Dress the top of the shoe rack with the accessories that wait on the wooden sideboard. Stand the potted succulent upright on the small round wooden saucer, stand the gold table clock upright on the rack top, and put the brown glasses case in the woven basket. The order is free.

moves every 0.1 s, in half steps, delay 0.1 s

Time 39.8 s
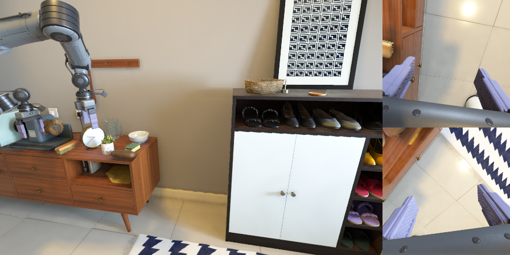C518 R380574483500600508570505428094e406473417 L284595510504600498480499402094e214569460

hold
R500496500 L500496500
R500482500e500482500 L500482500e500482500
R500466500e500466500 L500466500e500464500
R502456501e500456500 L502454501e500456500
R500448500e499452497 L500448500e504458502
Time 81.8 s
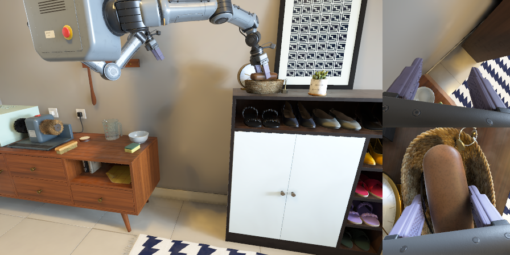C518 R606526542538592510524500403068e532452480 L452498611547585523545500410072e387514548

R500546500
R500536500
R500526500
R501522498
R500512500
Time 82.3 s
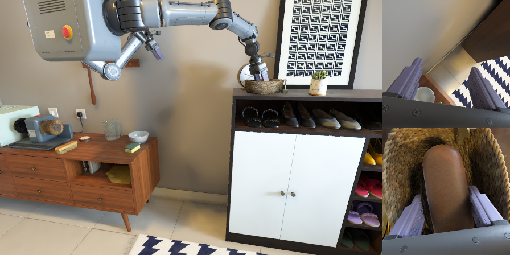C518 R605536542538592510524500403068e533457481 L452498611547585523545500410072e387514548

hold
hold
R500504500500498500514
hold
R500504500500500500500
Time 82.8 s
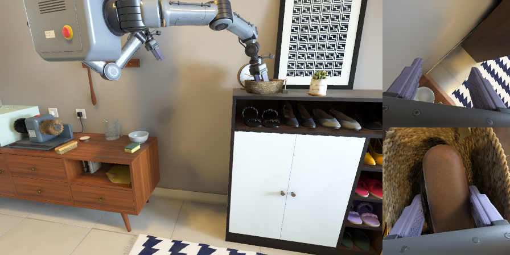C518 R606537542538592510525500403068e533458481 L452498611547585523545500410072e387514548

hold
hold
hold
R500496500
R500480500
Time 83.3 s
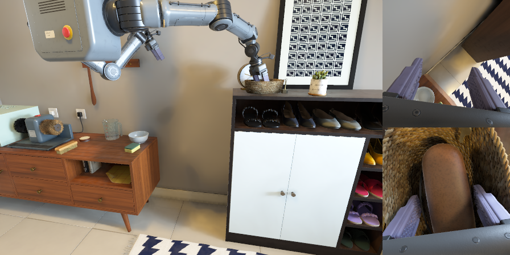C518 R606538543538592510524500403082e533458481 L452498611547585523545500410072e387514548

R500460500
R500438500
R498422499
R485418494500496500500e501456476
R465424489500494500500e505456455
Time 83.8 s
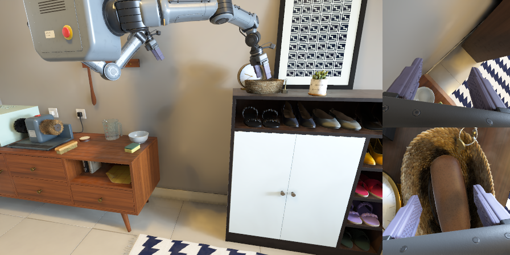C518 R605522542538592510525500403082e533452479 L452498611547585523545500410072e387514548

R443440479499490502500
R429456476499486502500
R427466475500484500500
R433472476500486500500
R449478482499490502500
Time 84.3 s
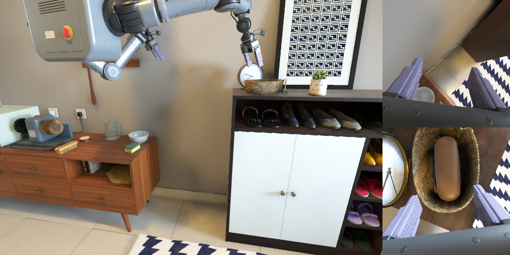C518 R588508536537592515536501407082e535446461 L452498611547585523544500410072e387514548

R464484488499494502500
R480492494499496502500e499496488
Re498490499
hold
hold
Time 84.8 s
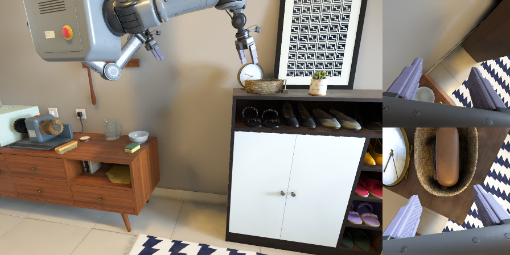C518 R582505534536592516540500408082e535445454 L452498611547585523545500410072e387514548

hold
hold
hold
hold
hold
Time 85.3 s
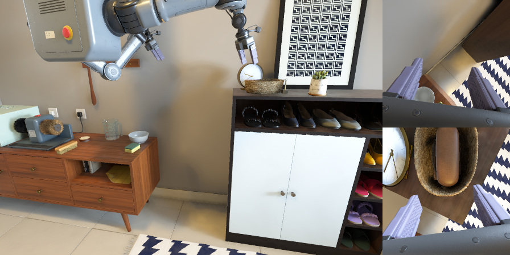C518 R582505534536592516540500408082e535445455 L452498611547585523545500410072e387514548

hold
hold
hold
hold
hold
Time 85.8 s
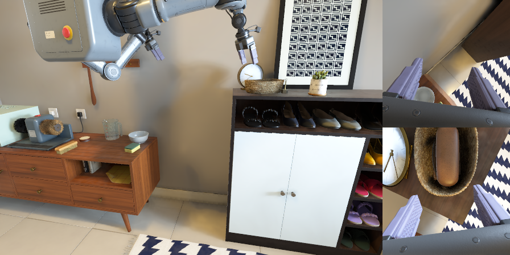C518 R582505534536592516540500408082e535445455 L452498611547585523545500410072e387514548

hold
hold
hold
hold
hold
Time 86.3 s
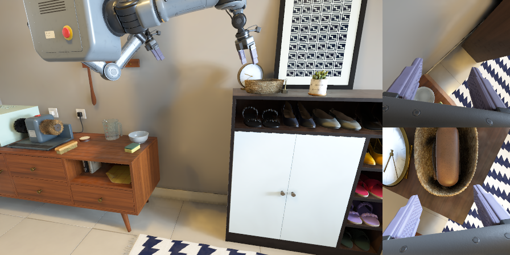C518 R582505534536592516540500408082e535445455 L452498611547585523545500410072e387514548

done
